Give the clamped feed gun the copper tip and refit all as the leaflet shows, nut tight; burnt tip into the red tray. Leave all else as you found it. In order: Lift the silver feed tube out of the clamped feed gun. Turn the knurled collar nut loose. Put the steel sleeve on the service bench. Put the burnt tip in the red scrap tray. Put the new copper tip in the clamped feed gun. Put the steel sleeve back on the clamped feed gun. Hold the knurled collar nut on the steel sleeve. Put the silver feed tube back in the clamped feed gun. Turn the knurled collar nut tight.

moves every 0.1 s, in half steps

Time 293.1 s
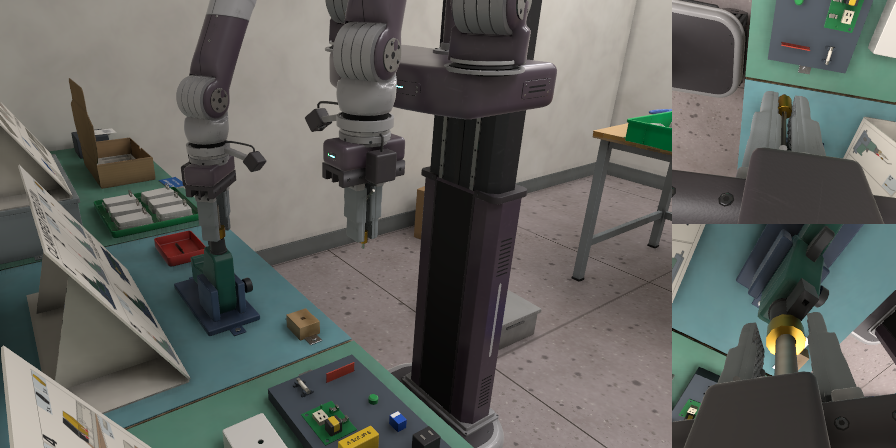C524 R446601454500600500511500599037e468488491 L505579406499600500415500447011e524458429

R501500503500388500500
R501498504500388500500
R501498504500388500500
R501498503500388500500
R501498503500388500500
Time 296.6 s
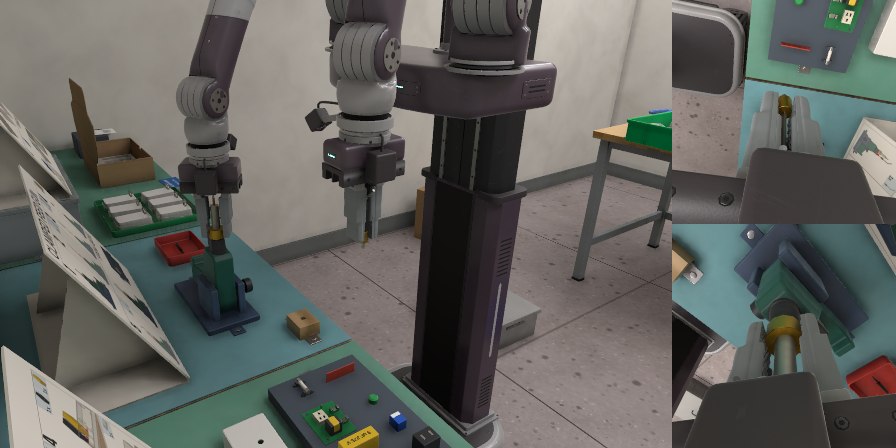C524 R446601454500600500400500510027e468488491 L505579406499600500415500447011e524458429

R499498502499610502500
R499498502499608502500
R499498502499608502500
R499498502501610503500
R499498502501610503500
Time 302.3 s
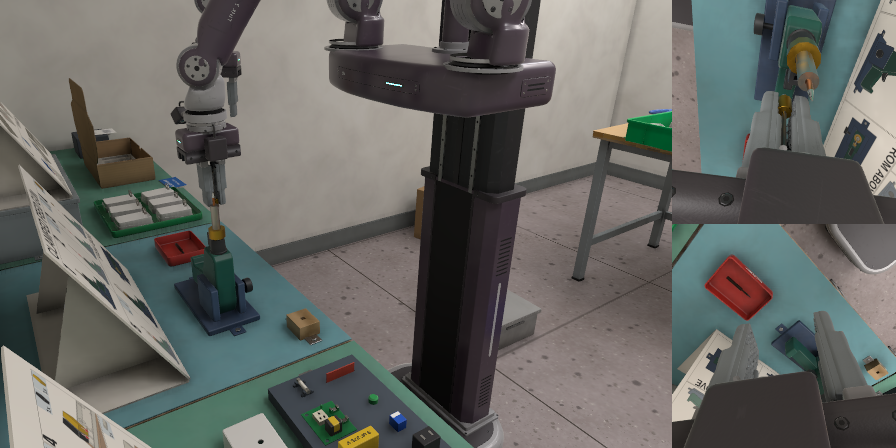C524 R433566535499600499600501498046e465446543 L443591464500600500415501447011e487480467

R504498501 L489534494
L499526497
L503514499
hold
hold
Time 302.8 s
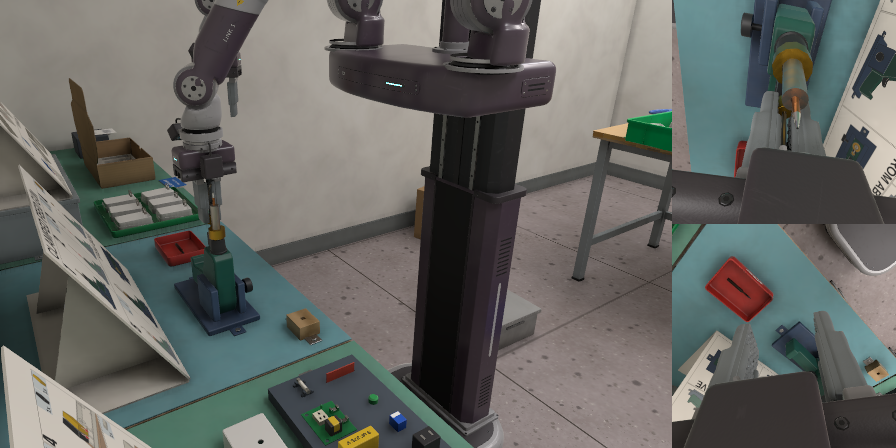C524 R433566535499600499600501498046e465447543 L441597463499600500415500447011e485485466

L503498499
hold
hold
L503498499
R503498497 L503498497
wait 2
R504498499
hold
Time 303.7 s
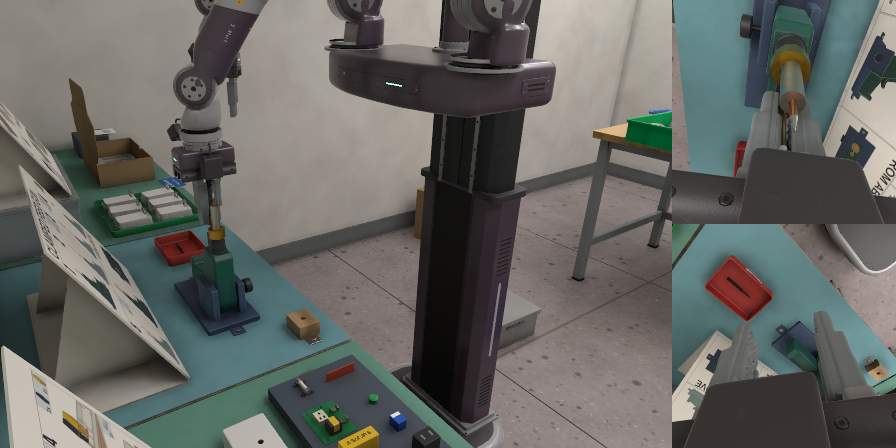C524 R433566535499600499600501498046e465447543 L441597463499600500415500447011e485485466

L504502499
L504508499
L503512499
L503512499
L503508499
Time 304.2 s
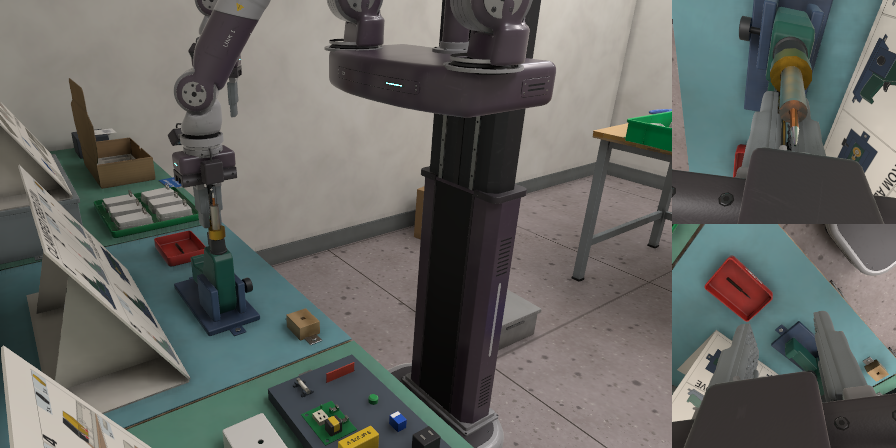C524 R434566535499600499600501498046e465447543 L441600463499600500415500447011e485487466

hold
hold
L503508499
L503512499
L503514499
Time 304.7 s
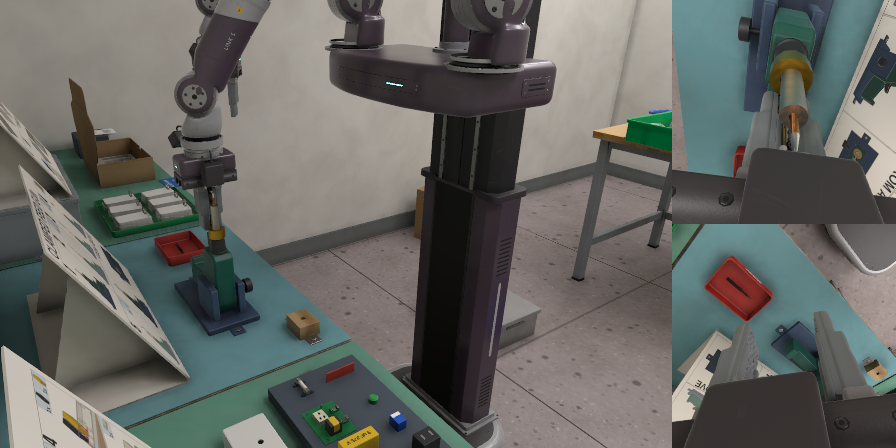C524 R434566535499600499600501498046e465447543 L441601463499600500415500447011e485488466

L503516499
R501498498 L504516499
hold
L504502499
L504496499
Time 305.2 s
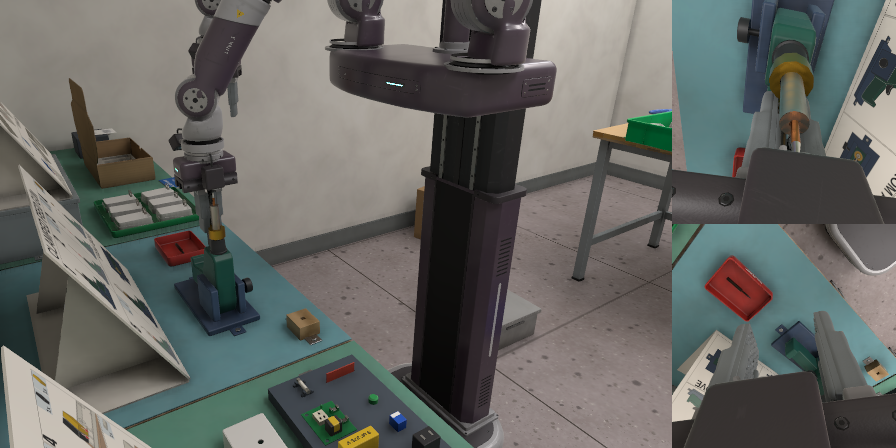C524 R433566535499600499600501498046e465447543 L441602463499600500415499447011e484489466

hold
hold
hold
L503496499500500500530
hold
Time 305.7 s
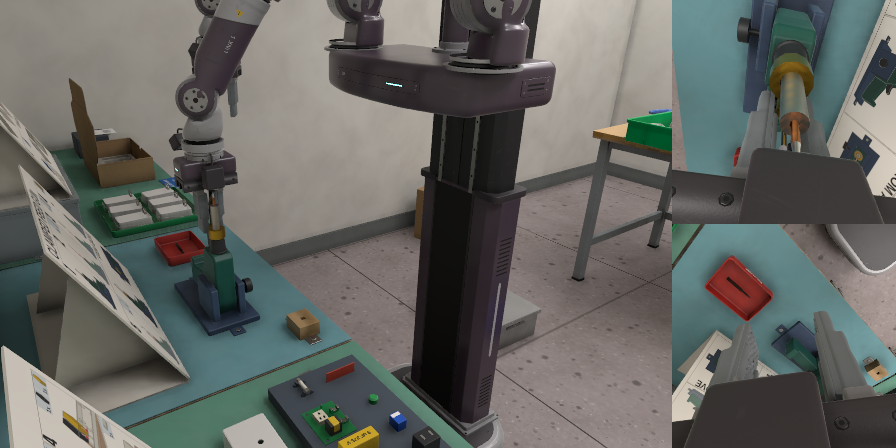C524 R433566535499600499600501498046e465446543 L441602463499600500415499447031e485489466

hold
hold
L502492501
L504482501
L504466499
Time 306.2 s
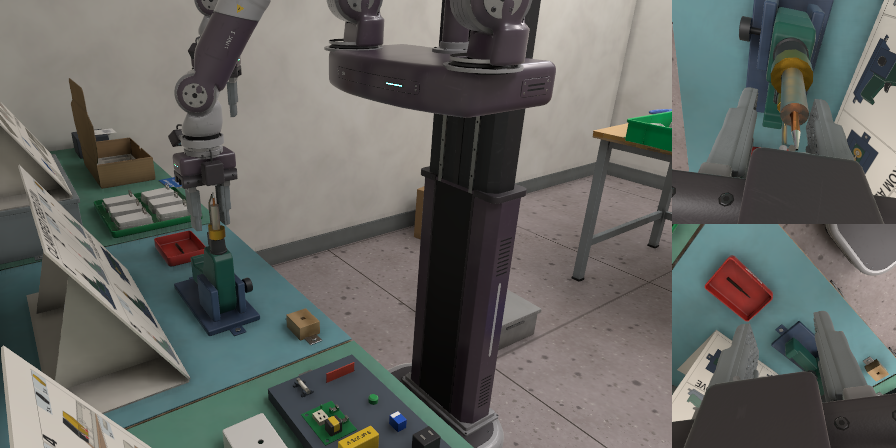C524 R433566535499600499600501498046e465446543 L441599463499600500415500447041e485487466

L504444499
L504424499
L504412499
L514410503
L530416510
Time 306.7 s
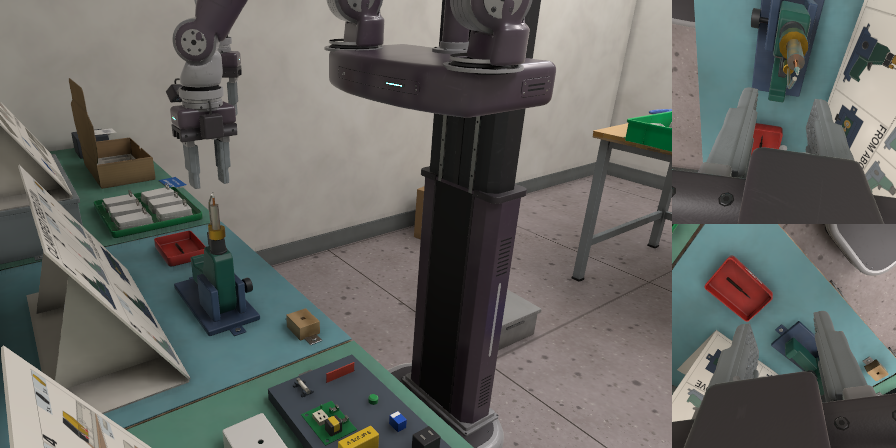C524 R433566535499600499600501498046e465446543 L442580463499600500415499447041e491472466

L544426519
L549438523
L544452519
L531470513
L517484506
